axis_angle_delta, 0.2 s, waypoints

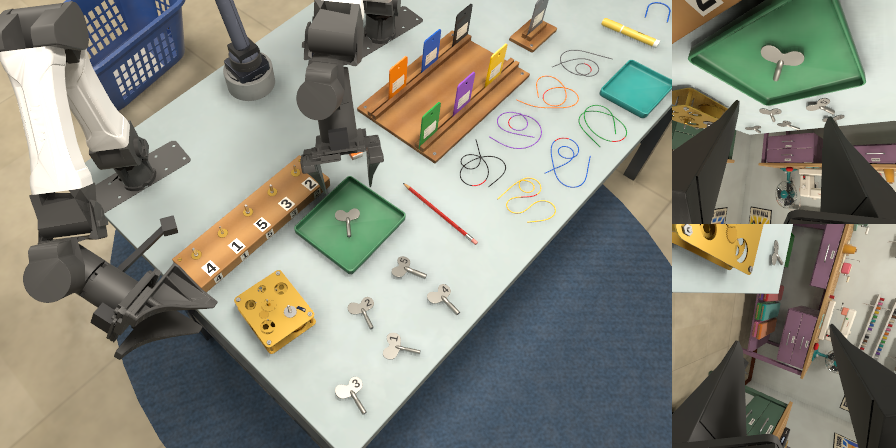R 442 -358 117, 84 37 -39, 21 44 87, 75. L 377 -42 82, 51 -27 -81, 54 84 6, 73. Camera 857 -385 898, -44 29 -85, 62 79 -5

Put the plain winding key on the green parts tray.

right position: 0.0 0.0 0.0
left position: -0.7 0.3 2.2; rotation: -0.88 -0.37 -0.28 0.4
